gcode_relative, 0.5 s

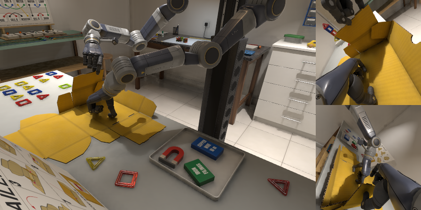R 568 -221 923, 31 23 -92, 33 88 33, 30, tips 15 16 107, 16 78 108, 6 44 74, -10 40 66, -22 39 60. L 618 -112 799, 1 0 -100, -34 94 0, 30, tips 16 -16 107, 16 -78 108, 6 -44 74, -10 -41 66, -22 -39 60. Base. Camera 961 498 1209, -65 -60 -47, -69 72 3

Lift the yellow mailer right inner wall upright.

T1 G91 G1 X5.2 Y-76.1 Z20.6 A-4.6 B2.0 C0.0 S29.4
T2 G91 G1 X0.0 Y0.0 Z0.0 A0.0 B0.0 C0.0 S29.3
T2 M100 (thumb) -0.1 0.9 1.0
